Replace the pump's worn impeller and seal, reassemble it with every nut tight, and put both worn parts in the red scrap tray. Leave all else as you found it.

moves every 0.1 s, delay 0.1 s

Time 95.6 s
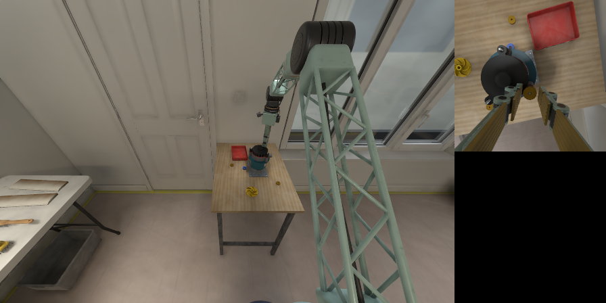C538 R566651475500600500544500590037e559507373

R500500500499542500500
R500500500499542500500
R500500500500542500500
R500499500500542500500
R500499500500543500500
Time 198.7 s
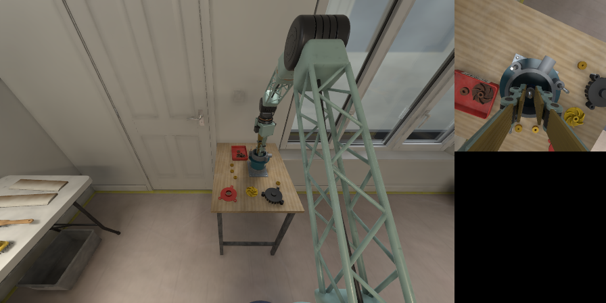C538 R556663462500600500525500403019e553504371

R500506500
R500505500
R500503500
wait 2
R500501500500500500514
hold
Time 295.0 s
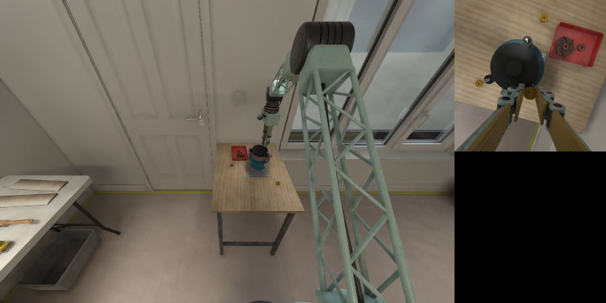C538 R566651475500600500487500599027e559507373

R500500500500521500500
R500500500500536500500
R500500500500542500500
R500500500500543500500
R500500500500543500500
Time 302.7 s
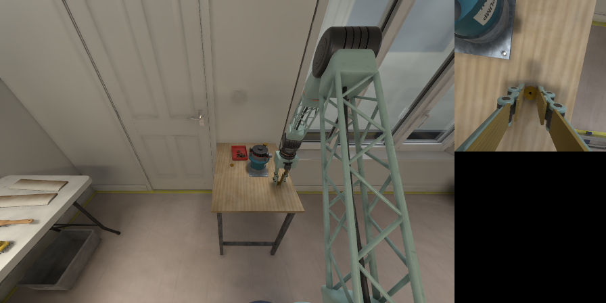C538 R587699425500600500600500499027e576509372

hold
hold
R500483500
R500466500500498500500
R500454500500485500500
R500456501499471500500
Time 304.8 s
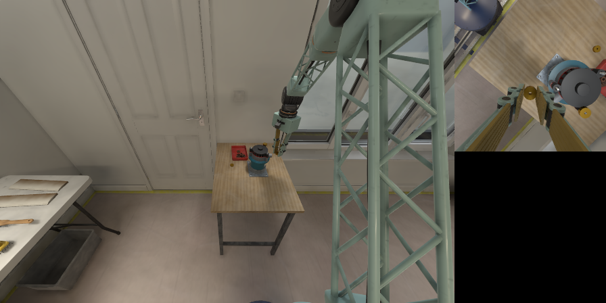C538 R576642438500600499440501580027e564481349

R476503530501458501500
R483510521501469501500
R493517509502481501500
R499514502502492501500
R501506499
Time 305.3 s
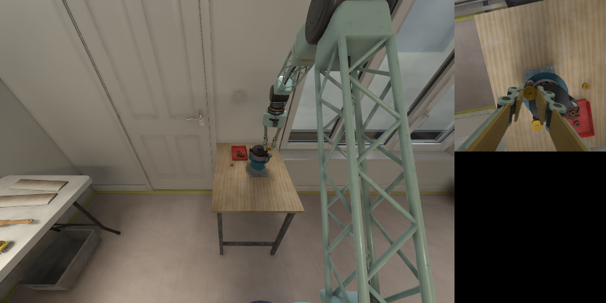C538 R566645450501600499405501531027e558489358

hold
R500500499500500500500
hold
hold
R500501500
hold
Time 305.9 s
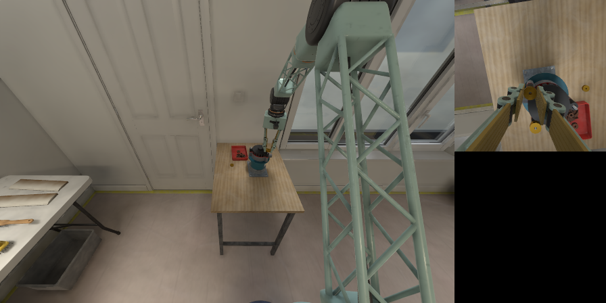C538 R566646450500600500404500529027e559489358

R500503500
R500505500
R500507500
R500506500
R500505500
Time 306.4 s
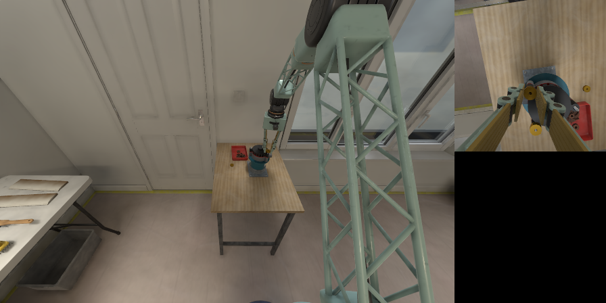C538 R566648450500600500404500529027e559490359

R500505500
R500506500
R500505500
R500500500
hold
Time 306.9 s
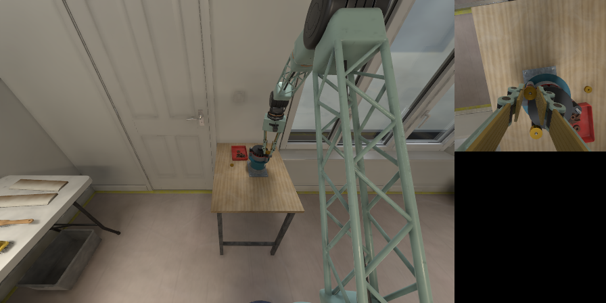C538 R566651450500600500404500529027e559491360

hold
hold
hold
hold
R500500501500517500500
R500500501500534500500
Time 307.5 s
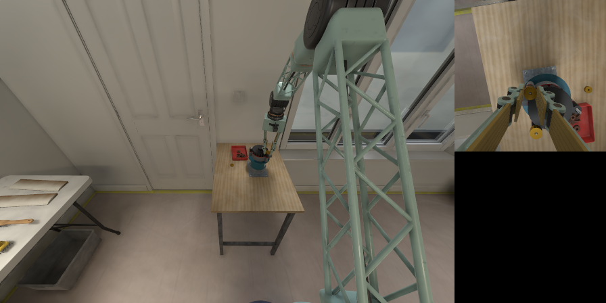C538 R566651450500600500405500530027e559491360

R500501501500543500500
R500501500501543500500
R500501500500543500500
R500501500500543500500
R500501500500543500500
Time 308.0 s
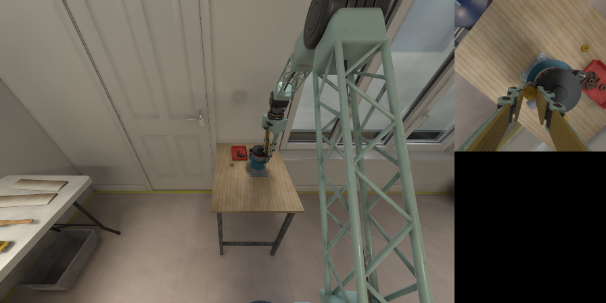C538 R566651450500600500452500588027e559491360

R500501500500543500500
R500501500500543500500
R500501500500543500500
R500501500500543500500
R500501500500543500500
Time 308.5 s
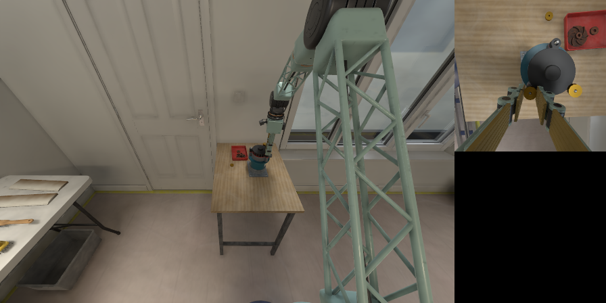C538 R566651450500600500527500596027e559491360

R500501500500543500500
R500501500500543500500
R500501500500543500500
R500501500500543500500
R500501500500543500500
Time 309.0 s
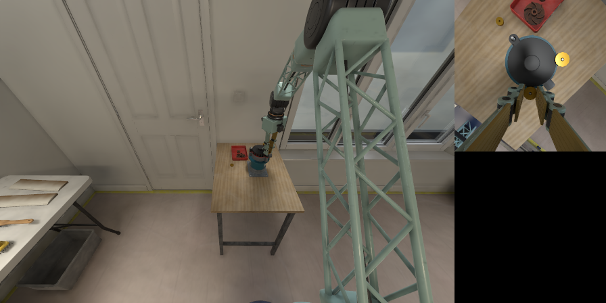C538 R566651450500600500587500550027e559491360

R500501500500543500500
R499501500500542500500
R499501500500542500500
R499501500500543500500
R500501500500543500500
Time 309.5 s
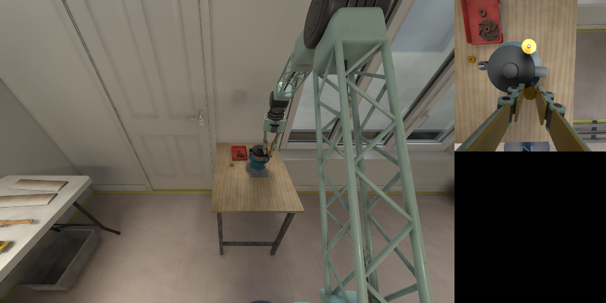C538 R566651450500600500597500475027e559491360

R499501500500543500500
R499501500500543500500
R499501500500543500500
R499501500500543500500
R499501500500543500500
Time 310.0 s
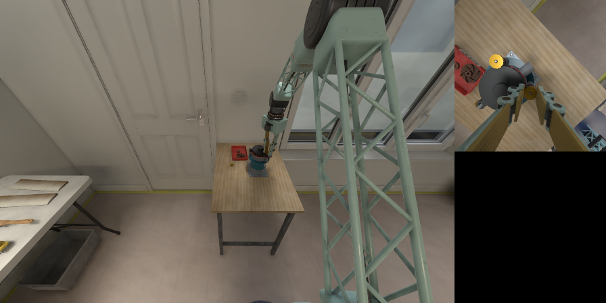C538 R566651450500600500551500414027e559491360

R499501500500543500500
R499501500500543500500
R499501500500542500500
R499501501500542500500
R499501501500543500500
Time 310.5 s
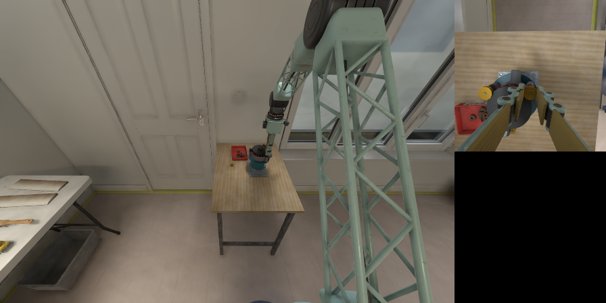C538 R566651450500600500477500403027e559491360

R499501501500543500500
R499501501500543500500
R500501501500543500500
R500501501500543500500
R500501501500543500500
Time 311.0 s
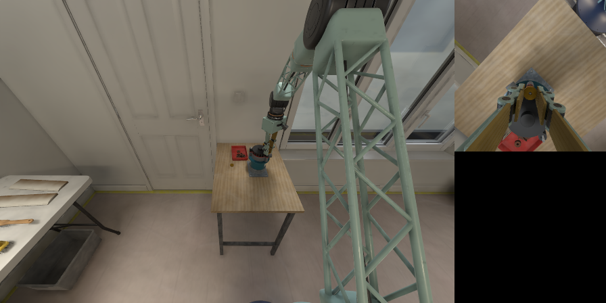C538 R566651450500600500415500447027e559491360

R499501501500537500510
R499500501500522500500
hold
R500500500
hold
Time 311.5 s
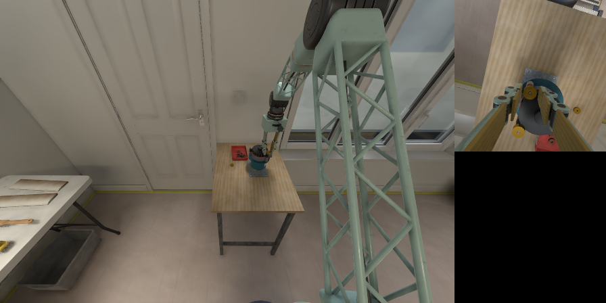C538 R566651450500600500401500487037e559491360

hold
R500499500500495500500
R500500500500480500500
R500500500500465500500
R500500500500458500500
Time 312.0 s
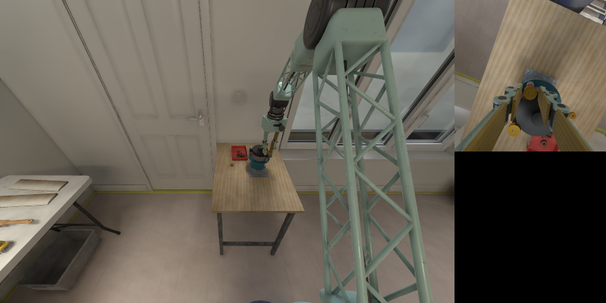C538 R566651450500600500405500469037e559491360

R500500500500458500500
R500500500500458500500
R500500500500458500500
R500500500500458501500
R500500500500458501500
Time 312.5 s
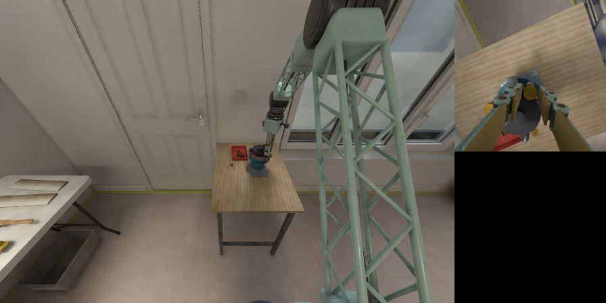C538 R566651450500600500453500412037e559491360

R500500500500457500500
R500500500500457500500
R500500500500458500500
R500500500500458500500
R500500500500458500500
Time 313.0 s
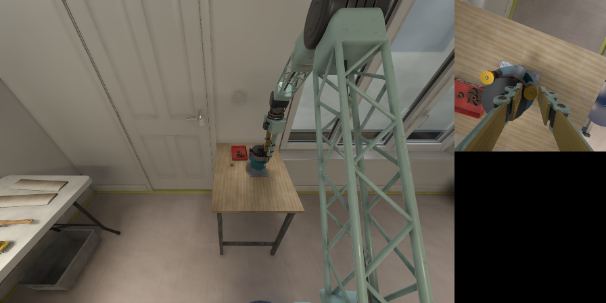C538 R566651450500600500527500404037e559491360

R500500500500458500500
R500501500500458500500
R500500500500458500500
R500499500500458500500
R500500500500458500500
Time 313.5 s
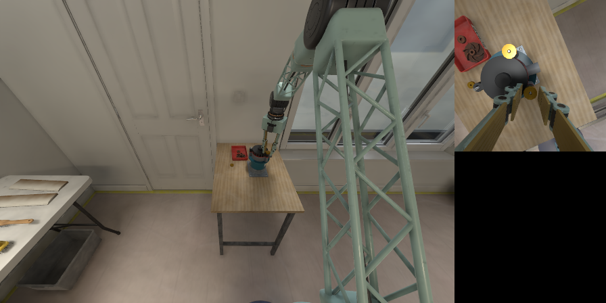C538 R566651450500600500586500449037e559491360

R500500500500458500500
R500500500500458500500
R500500500500458500500
R500500500500458500500
R500500500500458500500
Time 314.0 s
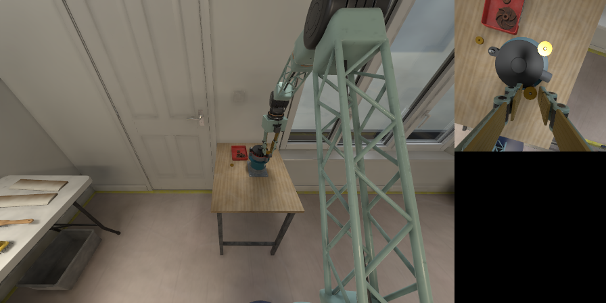C538 R566651450500600500597500523037e559491360

R500500500500458500500
R500500500500458500500
R500500500500458500500
R500500500500457500500
R500500500500458500500
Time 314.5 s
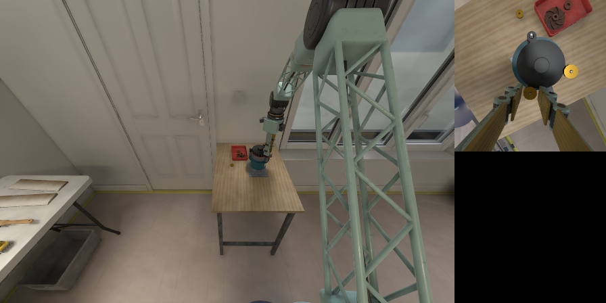C538 R566651450500600500554500584037e559491360

R500500500500458500500
R500500500500458500500
R500500500500465500481
R500500500500481500500
hold
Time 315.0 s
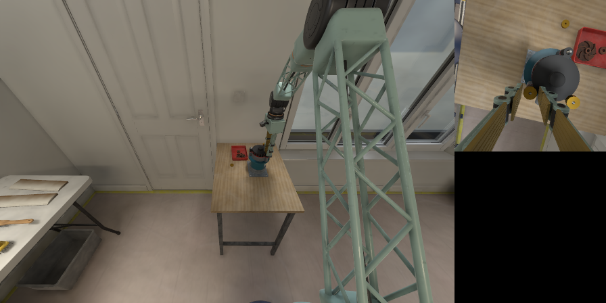C538 R566651450500600500488500599037e559491360

hold
hold
hold
R500500500500508500500
R500500500500524500500
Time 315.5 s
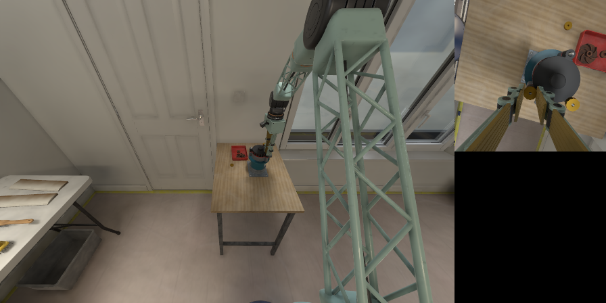C538 R566651450500600500488500599027e559491360

R500500500500537500500
R500500500500542500500
R500500500500542500500
R500500500500542500500
R500500500500542500500
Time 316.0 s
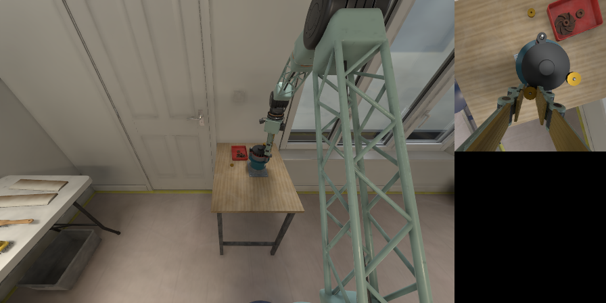C538 R566651450500600500552500585027e559491360

R500500500500542500500
R500500500500543500500
R500500500500543500500
R500500500500542500500
R500500500500542500500
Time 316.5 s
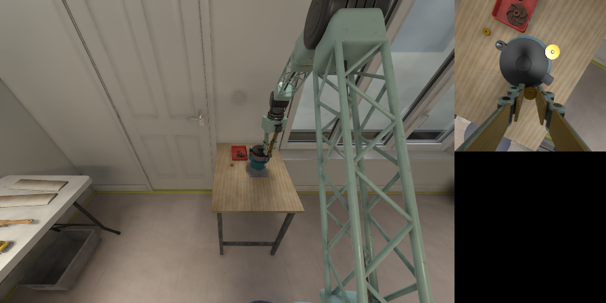C538 R566651450500600500597500525027e559491360

R500500500500542500500
R500500500500542500500
R500500500500542500500
R500500500500542500500
R500500500500542500500
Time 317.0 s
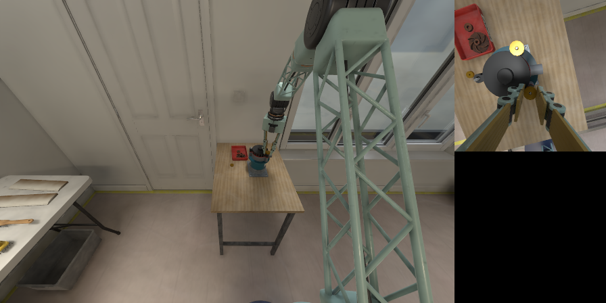C538 R566651450500600500588500452027e559491360

R500500500500543500500
R500500500500543500500
R500500500500542500500
R500500500500542500500
R500500500499542500500
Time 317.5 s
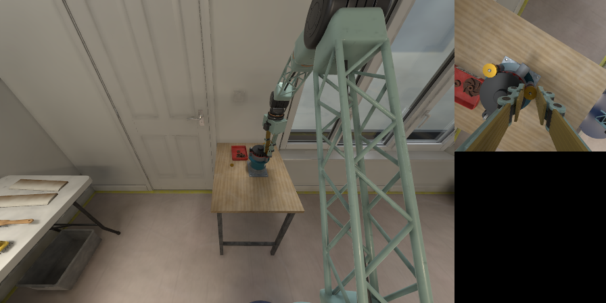C538 R566651450500600500529500404027e559491360

R500500500499542500500
R500500500500542500500
R500500500500543500500
R500500500499542500500
R500500500500542500500
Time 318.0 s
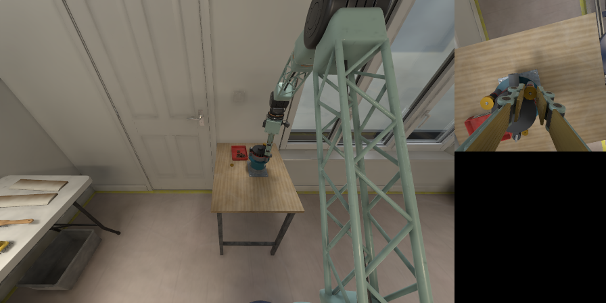C538 R566651450500600500455500411027e559491360

R500500500500542500500
R500500500500543500500
R500500500500542500500
R500500500500542500500
R500500500500532500500
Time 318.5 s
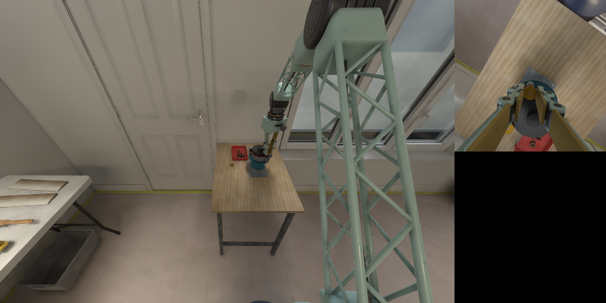C538 R566651450500600500406500467027e559491360

hold
R500500500500503500500
hold
R500500500500500500510
hold
hold
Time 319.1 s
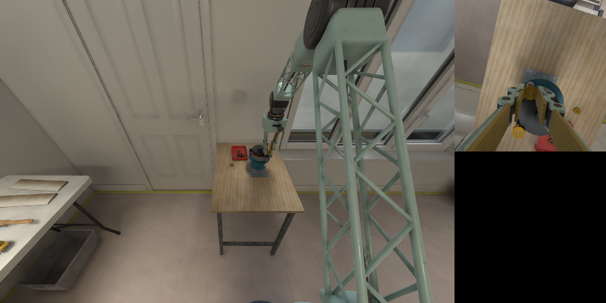C538 R566651450500600500401500487029e559491360

hold
hold
R500500500500489500500
R500500500500473500500
R500500500500462500500
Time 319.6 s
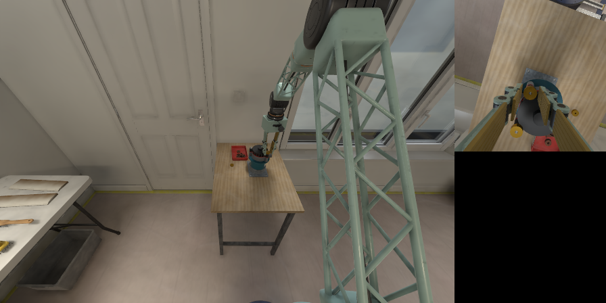C538 R566651450500600500403500477037e559491360

R500500500500458500500
R500500500500458500500
R500500500500457500500
R500500500500458500500
R500500500500458500500
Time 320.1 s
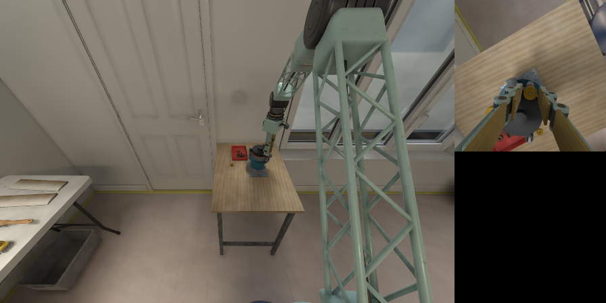C538 R566651450500600500445500416037e559491360

R500500500500458500500
R500500500500458500500
R500500500500458500500
R500500500500458500500
R500500500500458500500
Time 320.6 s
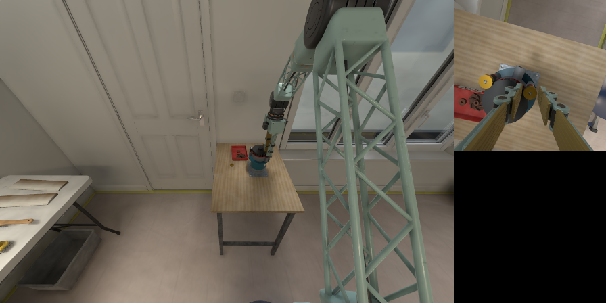C538 R566651450500600500518500402037e559491360

R500500500500458500500
R500500500500458500500
R500500500500458500500
R500500500500457500500
R500500500500457500500
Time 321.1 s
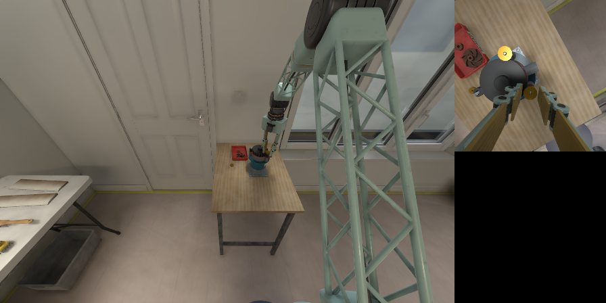C538 R566651450500600500581500442037e559491360

R500500500500458500500
R500500500500458500500
R500500500500458500500
R500500500500458500500
R500500500500458500500
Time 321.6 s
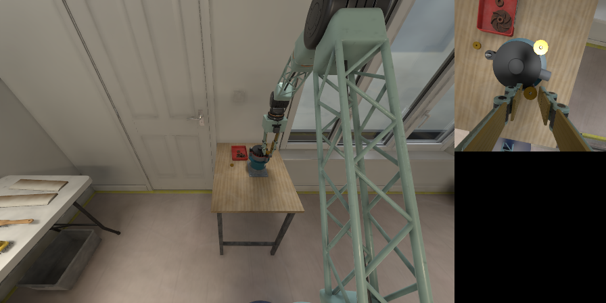C538 R566651450500600500599500514037e559491360

R500500500500458500500
R500500500500458500500
R500500500500458500500
R500500500500458500500
R500500500500458500500
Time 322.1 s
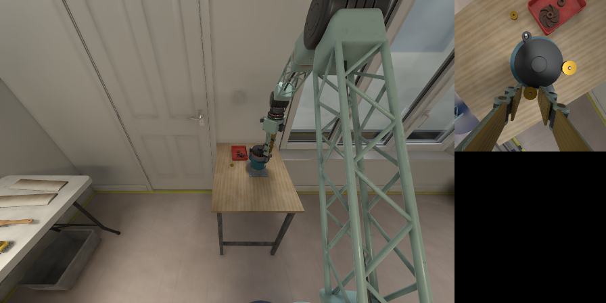C538 R566651450500600500562500579037e559491360

R500500500500458500500
R500500500500458500500
R500500500501459500481
R500500500501471500500
hold
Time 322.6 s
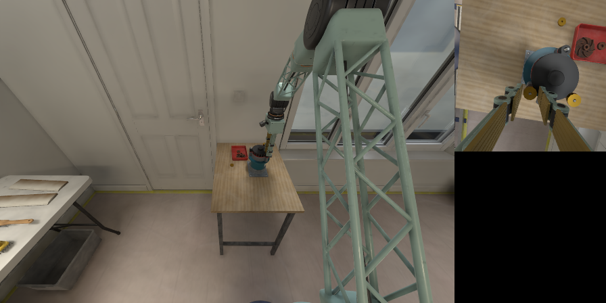C538 R566651450500600500492500600032e559491360

R500500500500498500500
R500499500500501500500
R500499500500514500500
R500499500500531500500
R500499500500540500500
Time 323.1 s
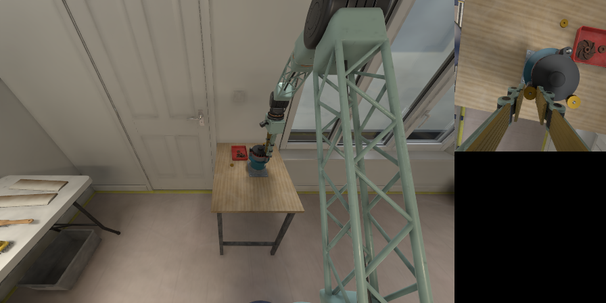C538 R566651450500600500500500600027e559491360

R500499500500542500500
R500499500500542500500
R500499500500542500500
R500499500500542500500
R500499500500543500500
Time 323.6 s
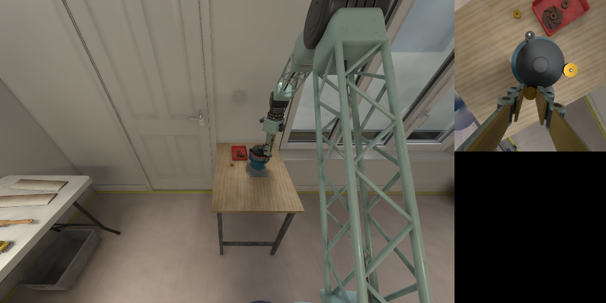C538 R566651450500600500569500572027e559491360

R500499500500543500500
R500499500500542500500
R500499500500542500500
R500499500500542500500
R500499500500542500500
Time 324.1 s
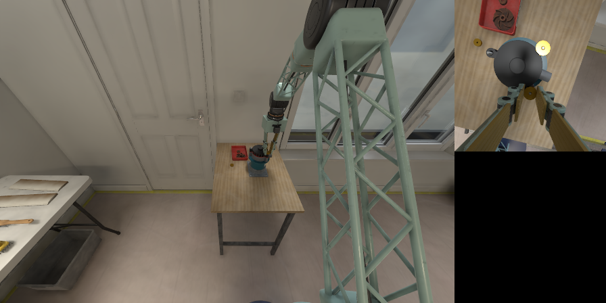C538 R566651450500600500600500504027e559491360

R500499500500542500500
R500499500500542500500
R500499500500542500500
R500499500500542500500
R500499500500542500500
